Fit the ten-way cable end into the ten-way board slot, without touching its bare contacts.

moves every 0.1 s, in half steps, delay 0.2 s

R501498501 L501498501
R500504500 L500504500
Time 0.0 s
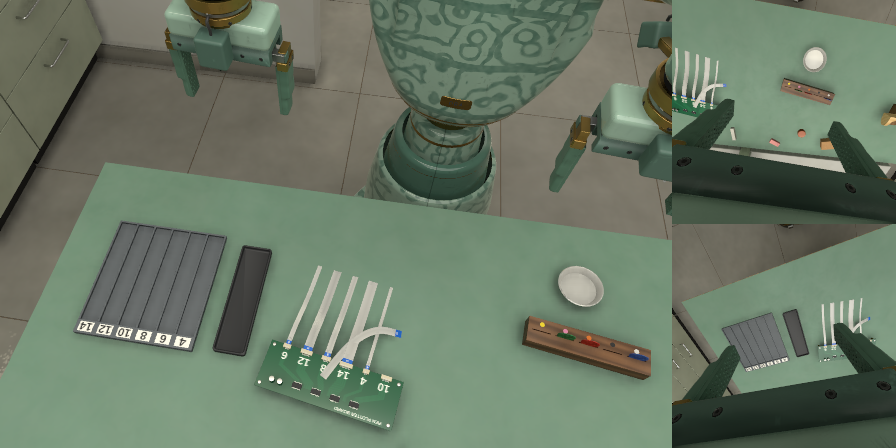C559 R471622367500600500597500476110e442588431 L573618330501600500597499475110e632583368

R500516500e500506500 L500516500e500506500
R499530499e499514501 L499530499e501514499
R500540497e496526498 L500542497e504526496
R501548499501500499500e493536498 L499550499e506534492
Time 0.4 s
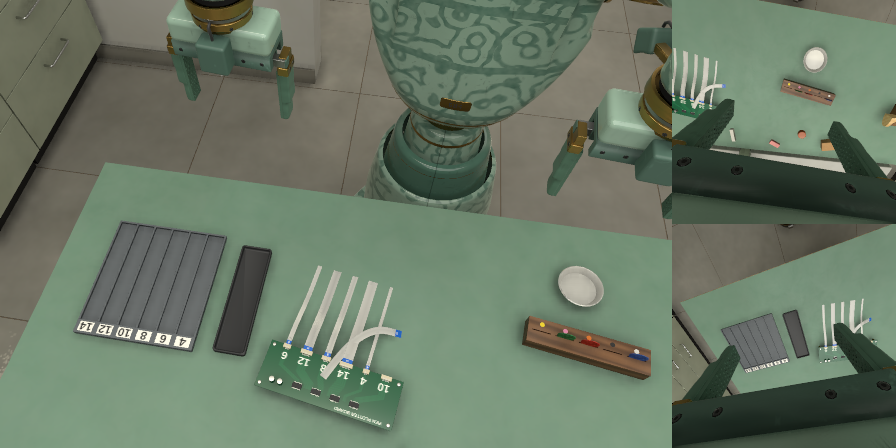C559 R471625367500600500597500476110e442589431 L573621330501600500597499475110e632584368

R500556500e492542497 L500556500501500499500e508542488
R500548500e492540497 L500546500e506538489
R500540500e492536497 L500538500e506532492
R501534501e493532498 L501534501e507530493
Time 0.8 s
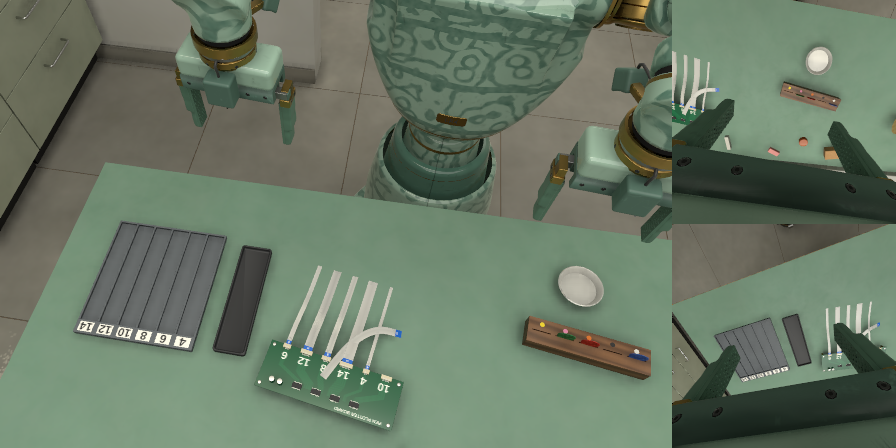C559 R471636367501600501597500476110e441596431 L573633329501600501597499475110e633591366

R500536503e493534498 L501536501e509532492
R500534503e492536497 L500536503501500501500e506532492
R500536500e493536495 L499536501e506532492
R501538501e493536495 L501538501e506536489
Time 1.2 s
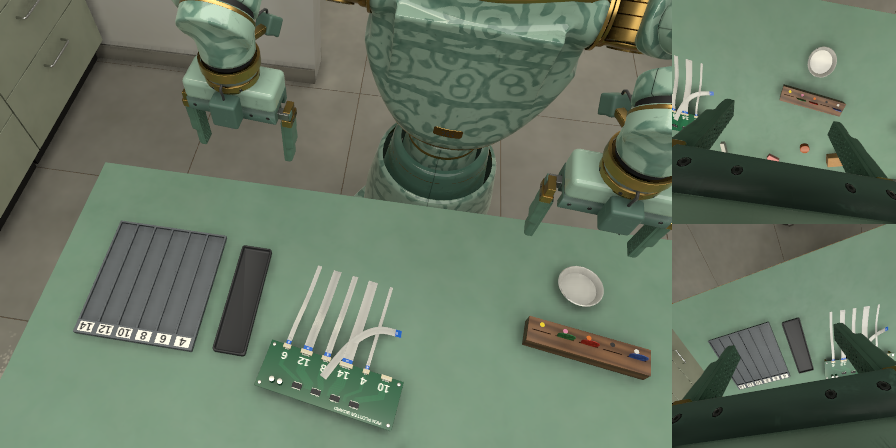C559 R471645367501600501597499476110e439604430 L573641329501600501597499475110e635598364

R501536501e492536497 L503536503e508540488
R501534501e493534498 L501534504e508546482
R501532504e493534498 L501532504e507554478
R501524504499500501500e496530501 L500524503497500500500e505542485
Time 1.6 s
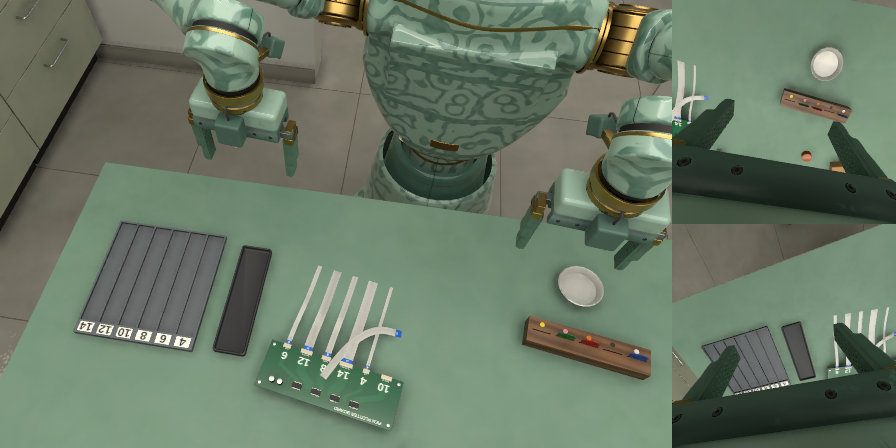C559 R471652367501600501597499476110e437612429 L573648329501600501597500475110e636606362

R501510504 L501510501e504514499
L501498504e502496506
R502496506 L502494506
hold
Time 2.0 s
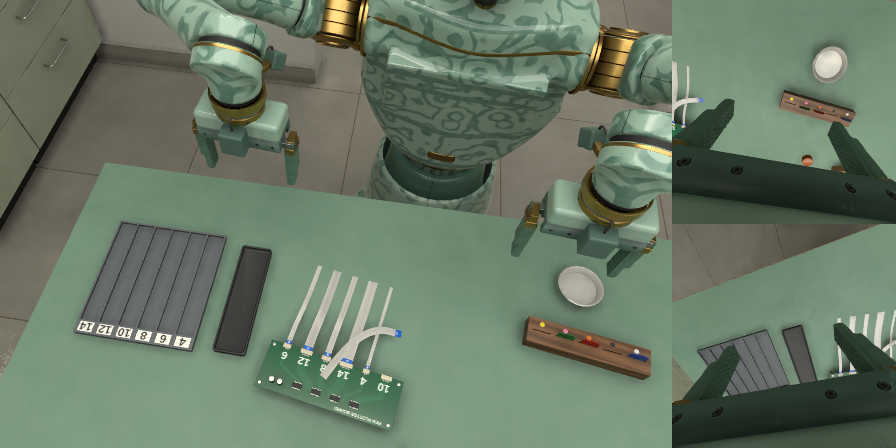C559 R471657367500600500597500476110e436618429 L573653329501600499597499475110e638614359

hold
R503502497500498500489
R516504488500492500500
R531508475501482499488
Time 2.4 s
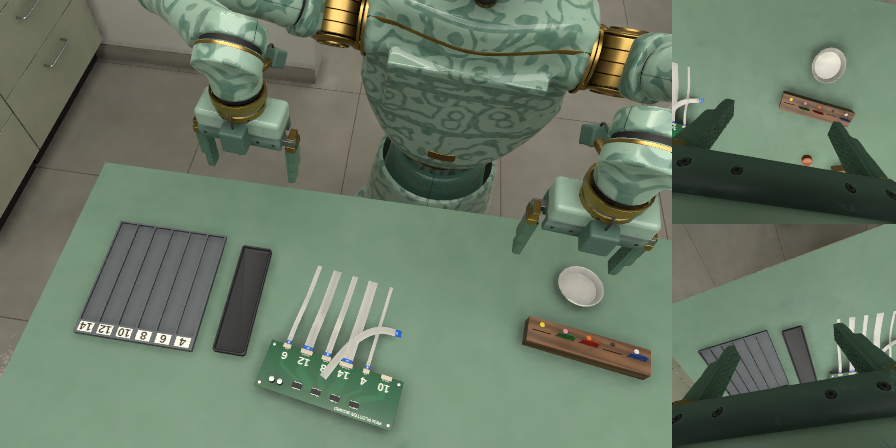C559 R471657367500600500597500476110e436618430 L573653330501600500597499475110e638613360

R549512456504466499500
R562516443506452500488
R563520442506444500500
R561520446506440500489
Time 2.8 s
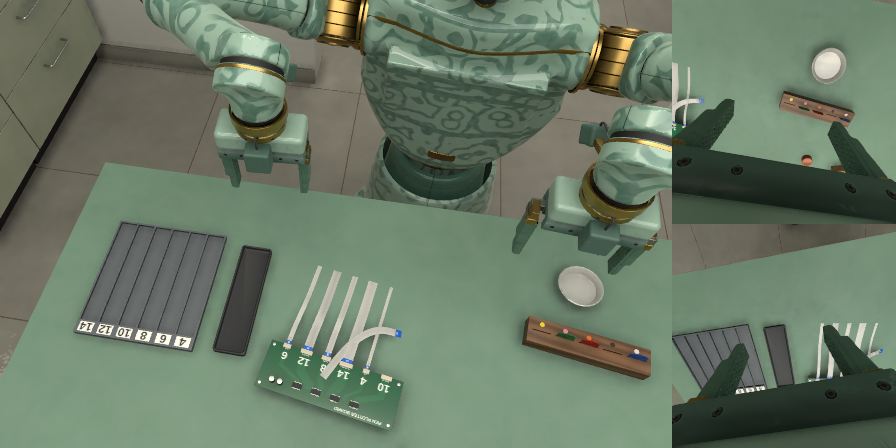C559 R479659360500600503600500495076e440618422 L573653330501600500597499475110e638613360

R557518450507438502500
R553518451505438503489
R551520452504440504500
R551522452504440504488
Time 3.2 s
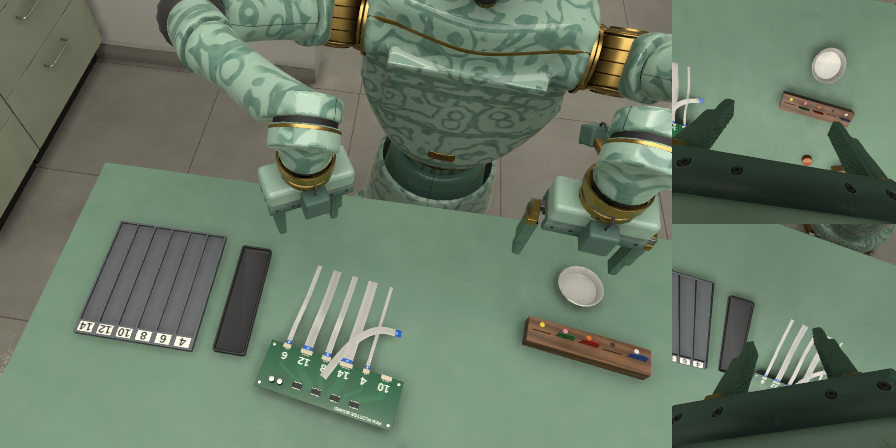C559 R493664348497600508592499540054e451620404 L573653330501600500597499475110e638613360

R551524452504440504500
R551526449504438504489
R553532448502438506500
R554538447501440507500
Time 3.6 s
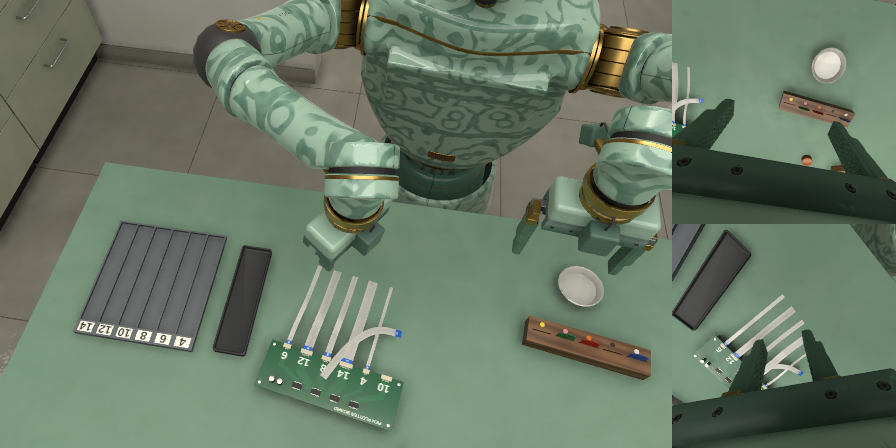C559 R504669337490599509564499577031e464625391 L573653330501600500597499475110e638613360

R556546445501444507500
R553554448500450506500
R541556459498468504500
R526554472497486503500
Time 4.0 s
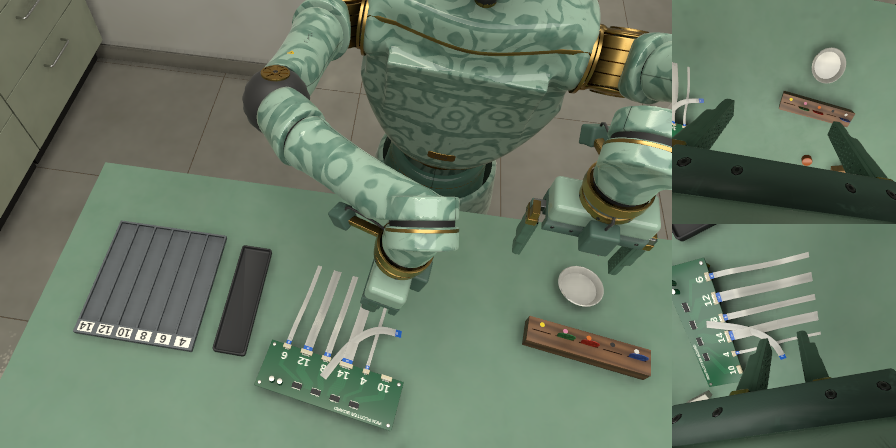C559 R515677327484598507530499595031e480635380 L573653330501600500597499475110e638613360

R512540487
R504526496
R501512499
R500504500500500500500
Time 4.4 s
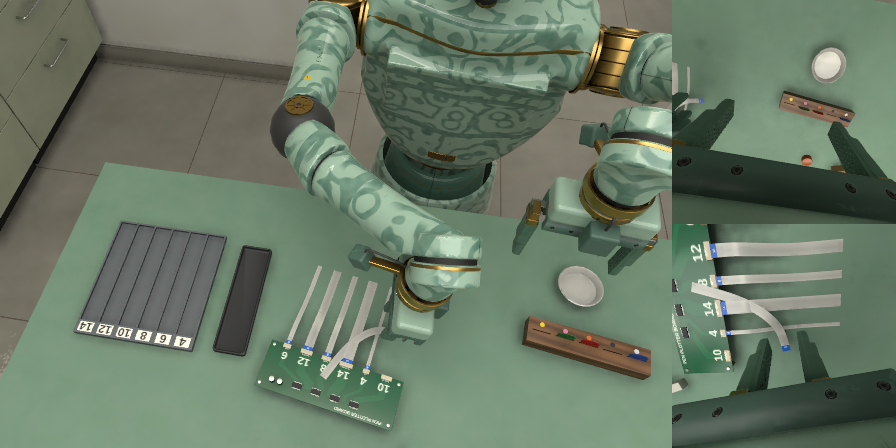C559 R521689321481598504515499599031e489645376 L573653330501600500597499475110e638614360

hold
hold
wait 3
R500496503
hold
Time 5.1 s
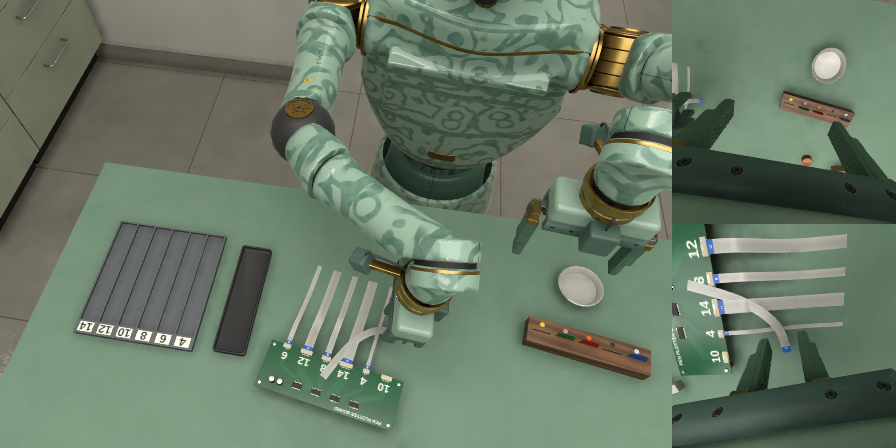C559 R521690320481598503515499599031e489646376 L573653330501600500597499475110e638614360

hold
hold
R500502500500500500490
R500506500
R503508500499498499500
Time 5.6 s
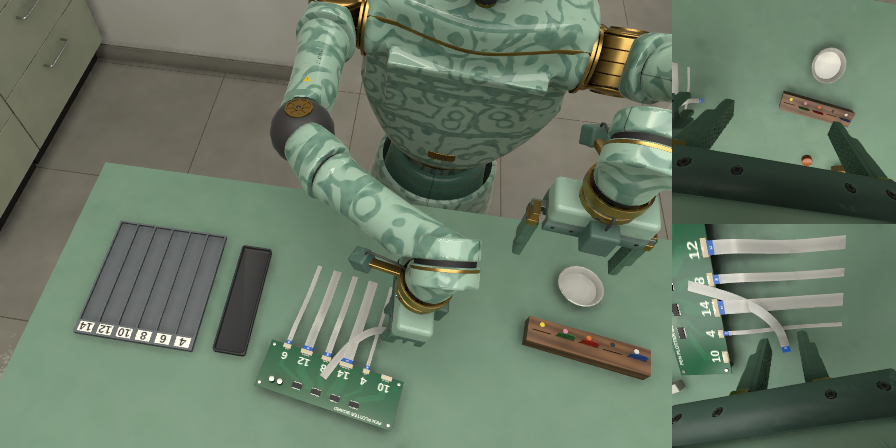C559 R521690321481598503515500599031e488646376 L573653330501600500597499475110e638614360

R504506499
R503506500499500499500
R503508500499500499500
R501510499
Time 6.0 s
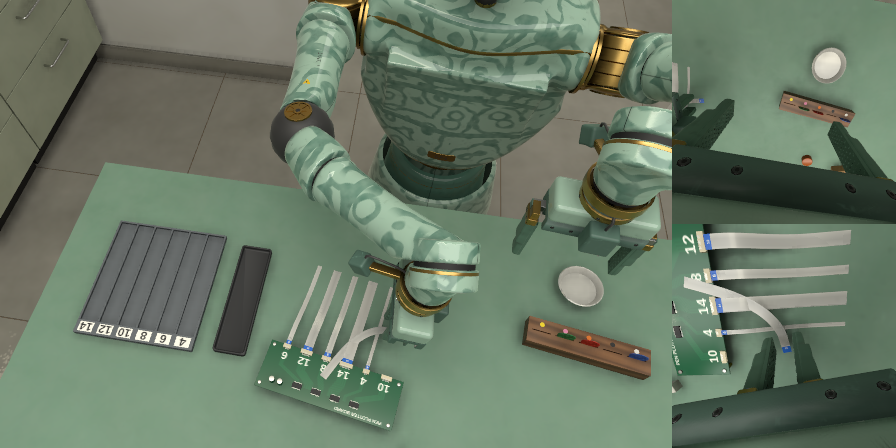C559 R522691320482598503515500599021e488647376 L573653330501600500597499475110e638614360

R503508500499498499500
R503508500499498499496
R501508501
R501508501
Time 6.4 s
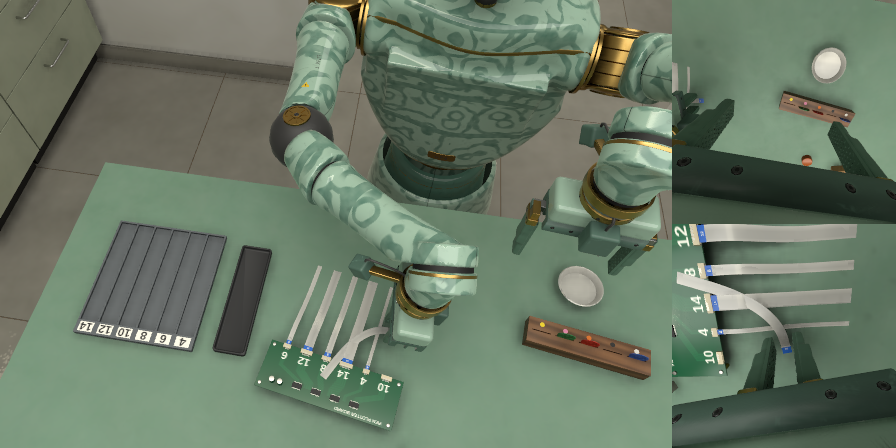C559 R522693320483598502514500599021e488649376 L573653330501600500597499475110e638614360

R500506500
R500504500
R501502501
R501504501
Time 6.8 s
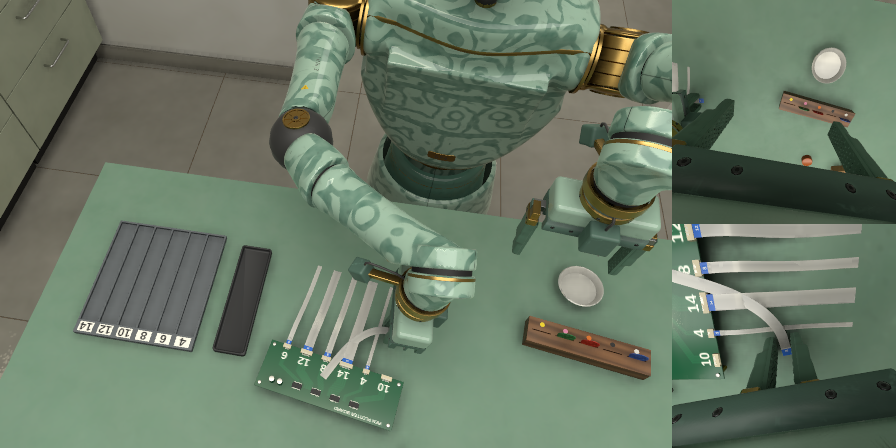C559 R522695320483599502514501599017e488650376 L573653330501600500597499475110e638614360

R501498501
hold
hold
R499498501
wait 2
R501500501500500500494
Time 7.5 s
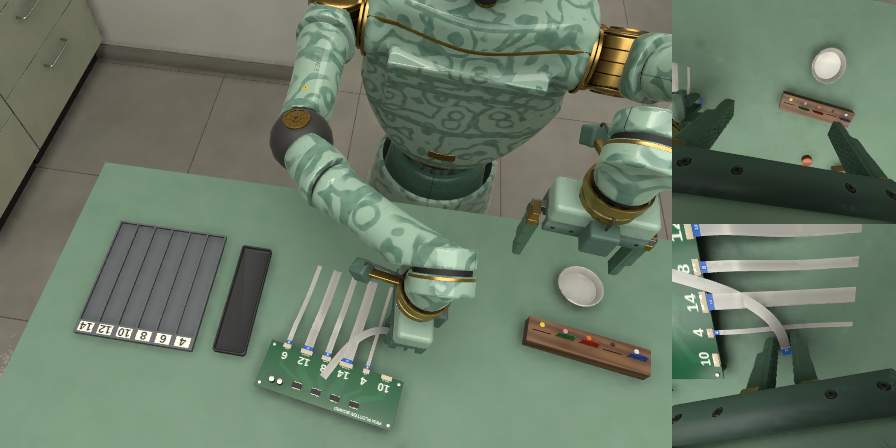C559 R523695320483599502514501599017e488650376 L573653330501600500597499475110e638614360

hold
hold
hold
hold
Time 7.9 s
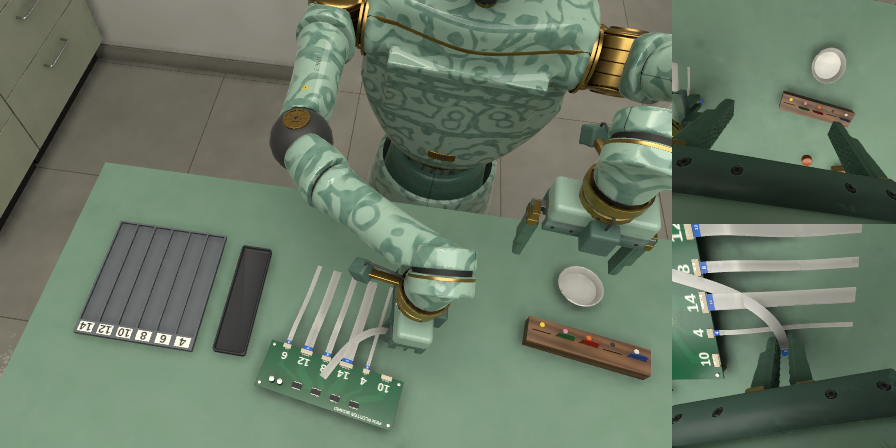C559 R522695320483599502514501599011e488650376 L573653330501600500597499475110e638614360

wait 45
R499498501500500500497
hold
hold
R501498501
hold
hold
hold
R501490501499506499495
R501480501500514497500
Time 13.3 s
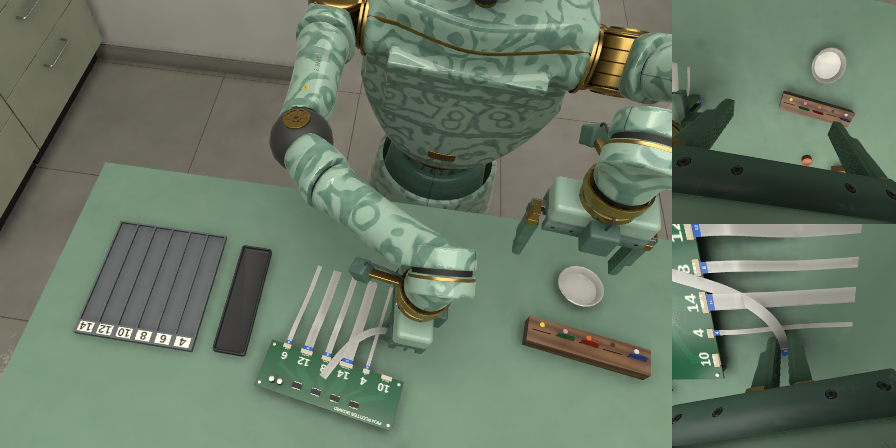C559 R522695320483599502514500599010e488650376 L573653330501600500597499475110e638614360

R500478500499532493500
R501480499498548491500
R503484497495556491500
R504484496494558490500
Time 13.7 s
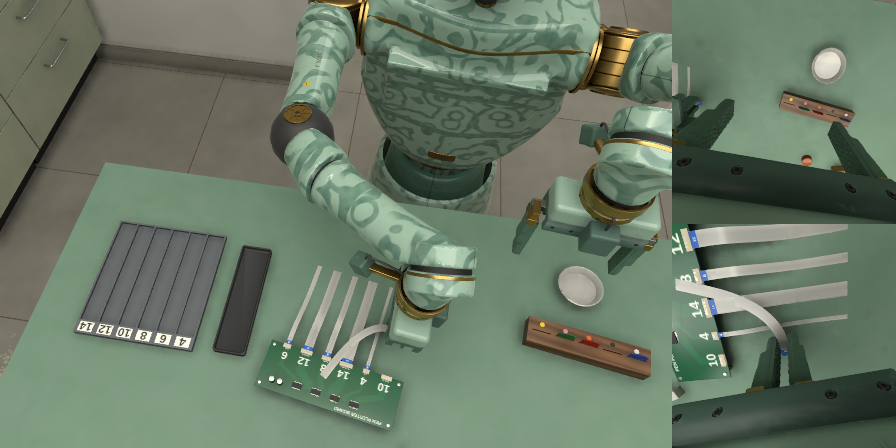C559 R523693320485599503522500598010e488648376 L573653330501600500597499475110e638614360

R503486495494560490500
R503490492492560491500
R504492489491560492500
R501494489491560492500
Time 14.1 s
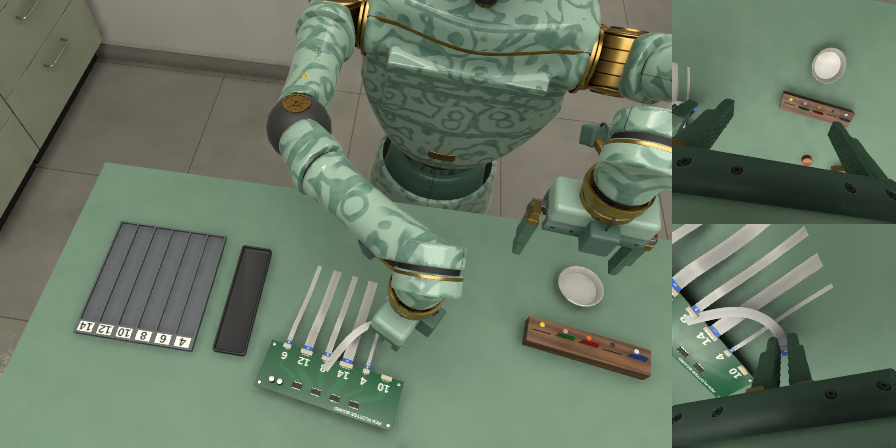C559 R523689318495600504565500576010e487644377 L573653330501600500597499475110e638614360

R499496487489560494500
R500500484488560495500
R500502484489560496500
R498504486489560496500
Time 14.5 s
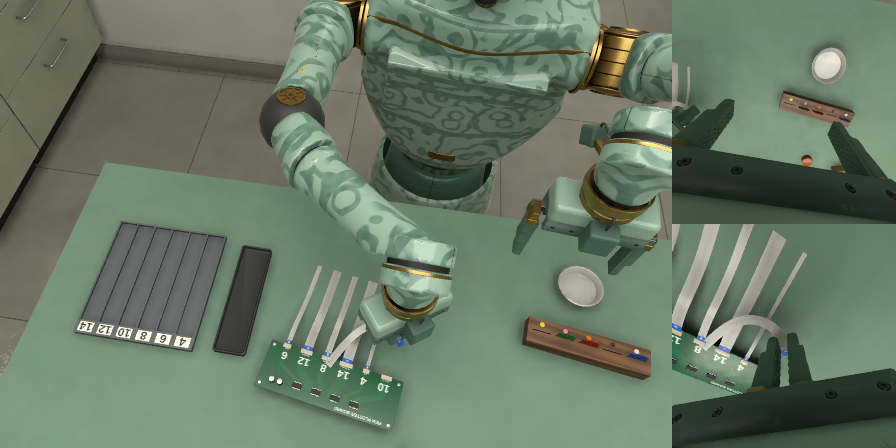C559 R524688315500600498592500538010e485642378 L573653330501600500597499475110e638614360

R497506487489556499500
R497506487489554502500
R497506487490544501500
R495508488493534501500
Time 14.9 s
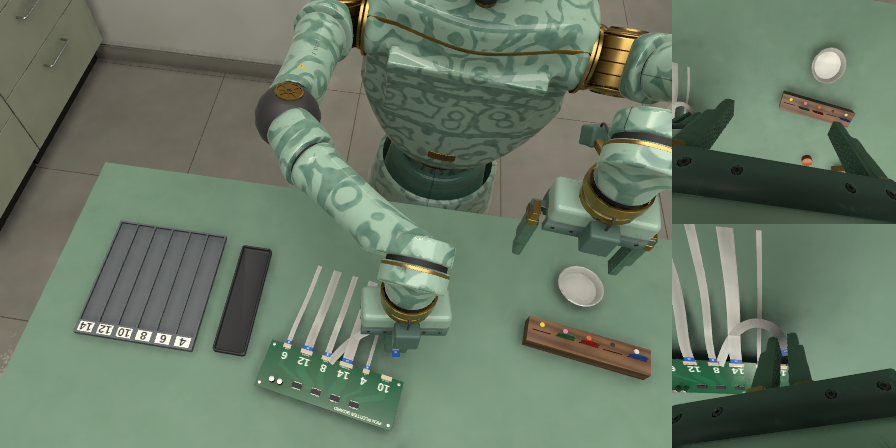C559 R523689312499599490600500494010e484640378 L573653330501600500597499475110e638614360

R496510490497520500500
R498508491
R499506496
R499500499
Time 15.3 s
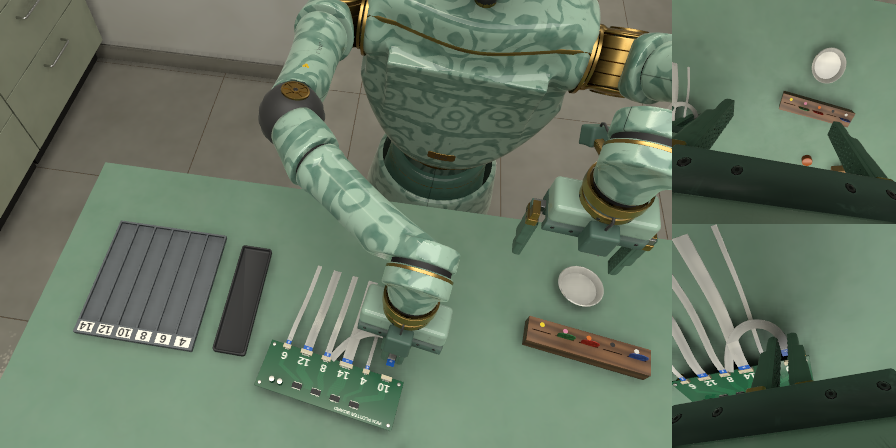C559 R522691309495599486595500468010e485640378 L573653330501600500597499475110e638614360

R500498500499500501500
hold
hold
hold
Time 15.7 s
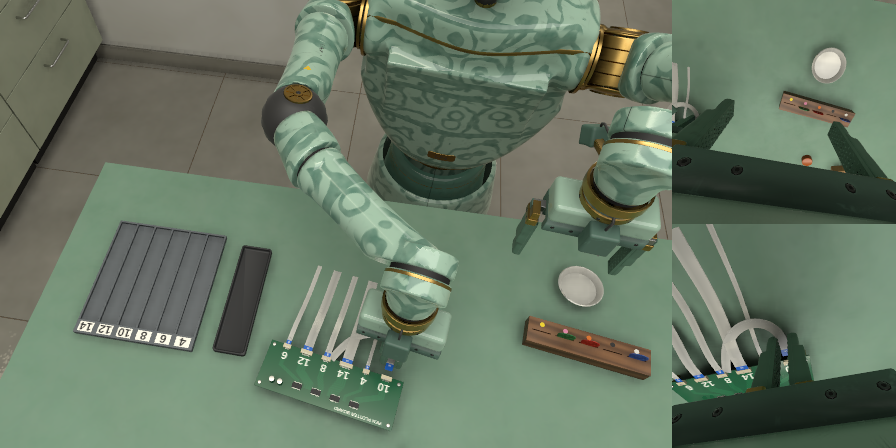C559 R522692308495599486595500468010e486641378 L573653330501600500597499475110e638614360

R499498499
R496496493
R498498491
R499498493
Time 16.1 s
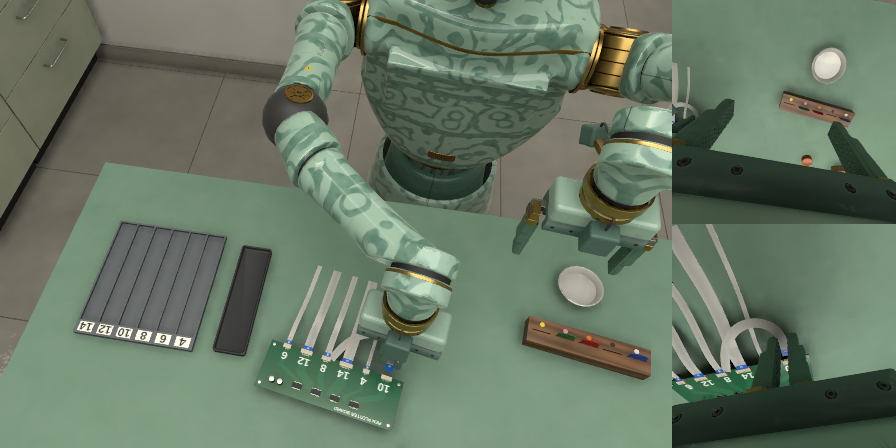C559 R522692308495599485595500468010e486641378 L573653330501600500597499475110e638614360

R499498493
R496498490
R496498490
R495498488
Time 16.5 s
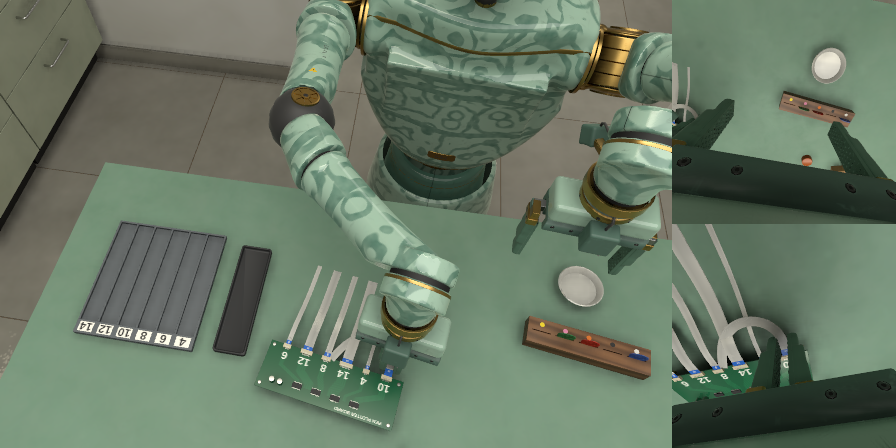C559 R521692306495599486595500468010e488641377 L573653330501600500597499475110e638614360

R495498488
hold
hold
hold
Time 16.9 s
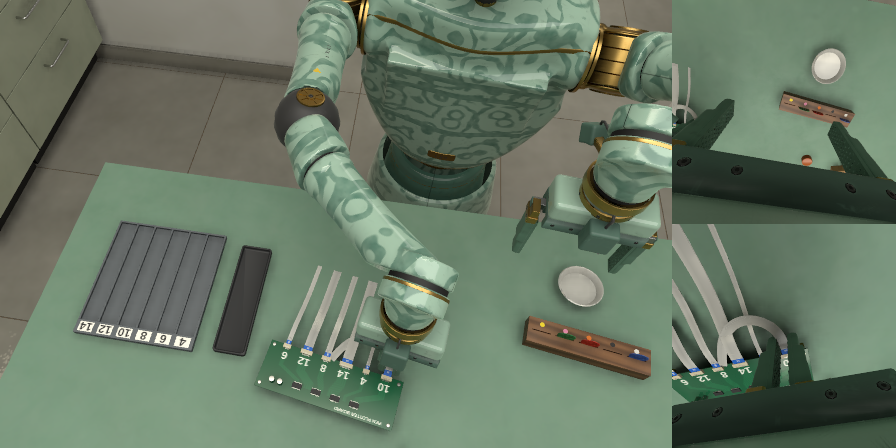C559 R521692305495599487595500468010e490642377 L573653330501600500597499475110e638614360

hold
R495500491
hold
R494500490
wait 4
R492502491
hold
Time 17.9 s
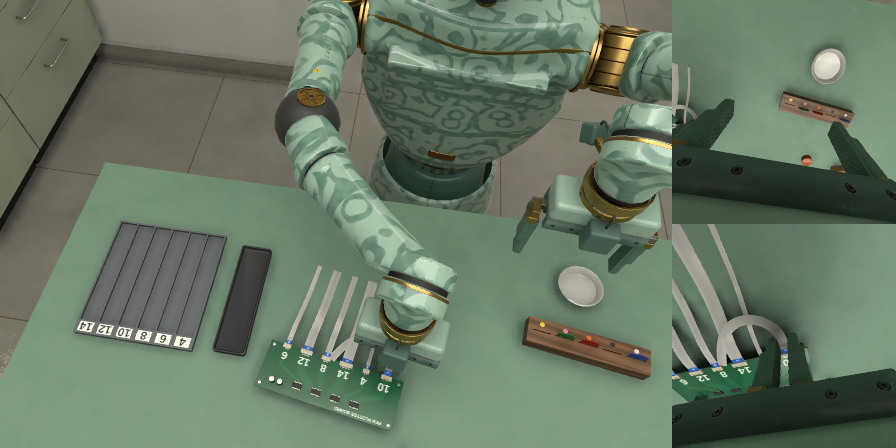C559 R521692305495599487595500468010e490642377 L573653330501600500597499475110e638614360

hold
hold
hold
R497500497
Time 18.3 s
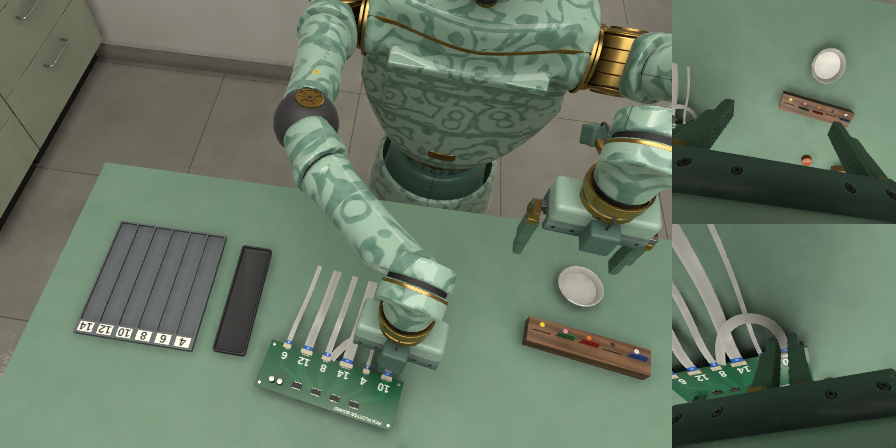C559 R521692305495599486595500468010e490642377 L573653330501600500597499475110e638614359

R499500499
R500500500
R501498501
hold
hold
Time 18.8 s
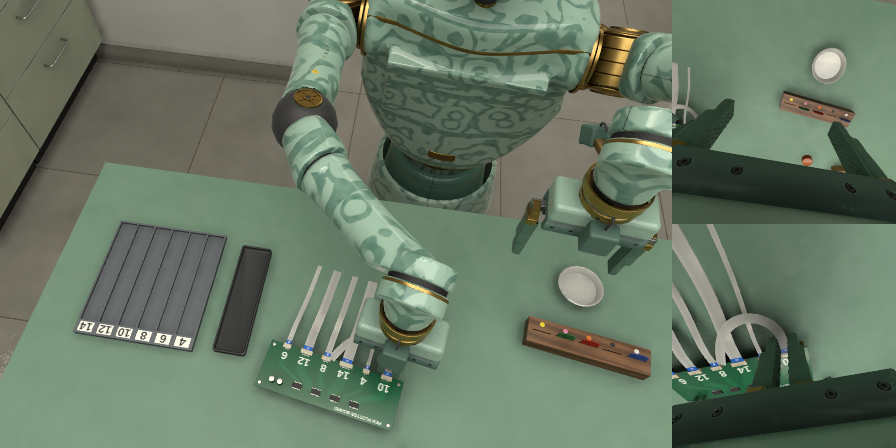C559 R521692305495599486595500468010e489642377 L573653330501600500597499475110e638614359

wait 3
R503498503
hold
hold
R503498503501500499510
R503498503501500499508
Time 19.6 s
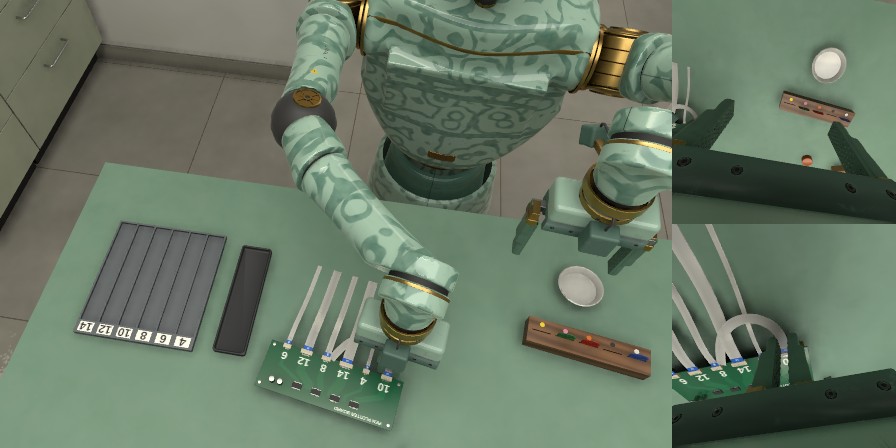C559 R521692305494599485595500468010e489642377 L573653330501600500597499475110e638614360

hold
hold
R501492501500500500507
R502480506
